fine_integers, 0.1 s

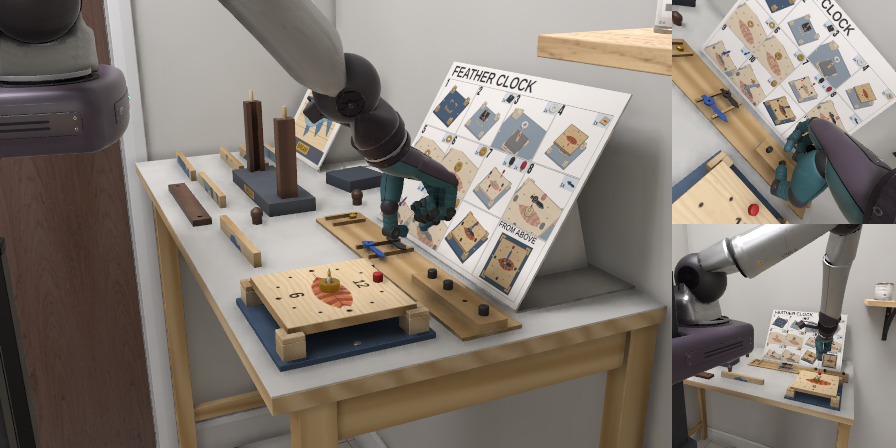R 514 -159 86, 2 -1 -100, 91 42 1, 11, tips 17 28 106, 18 66 108, 7 44 75, -10 40 66, -21 39 60. Base. Camera 240 -1010 410, 19 93 -32, 98 -20 -2
51436,-15914,8649,16778,26305,48,1135,1745,2828,10639,1780,6561,10781,655,4366,7467,-975,3993,6644,-2076,3872,5958,0,0,0

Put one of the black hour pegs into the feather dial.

54471,-14340,6254,16827,26386,34,1153,1747,2812,10640,1779,6571,10787,655,4370,7482,-980,3999,6679,-2048,3874,5960,5,1,-1
